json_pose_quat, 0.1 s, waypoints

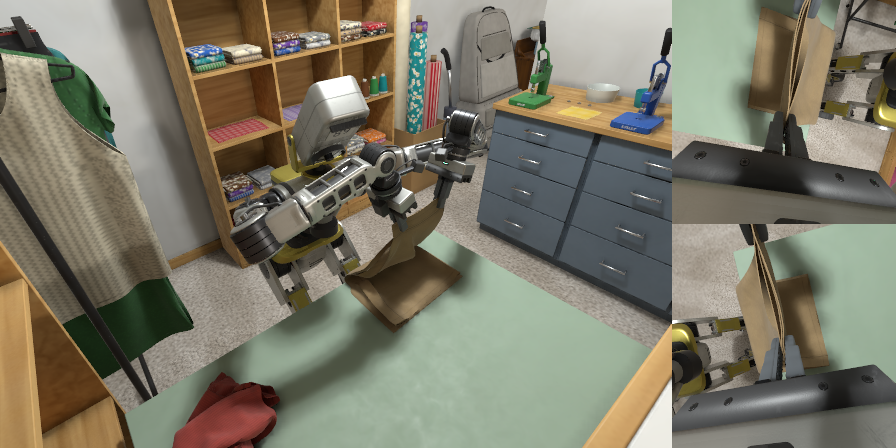R 342 30 988, 2 34 -94, 100 2 2, 6. L 336 176 987, 2 -34 -94, -100 -1 -2, 5. Base. Camera 870 -518 1523, -68 46 -57, 60 80 -7
{"right": {"position": [0.342, 0.030, 0.988], "rotation": [0.117, -0.689, -0.703, -0.130], "gripper": 0.006}, "left": {"position": [0.336, 0.176, 0.987], "rotation": [0.117, 0.700, -0.693, 0.130], "gripper": 0.005}, "base": [0.000, 0.000, 0.000]}

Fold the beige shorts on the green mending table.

{"right": {"position": [0.354, 0.025, 0.978], "rotation": [0.133, -0.693, -0.700, -0.111]}, "left": {"position": [0.349, 0.171, 0.977], "rotation": [0.132, 0.703, -0.690, 0.111], "gripper": 0.004}}
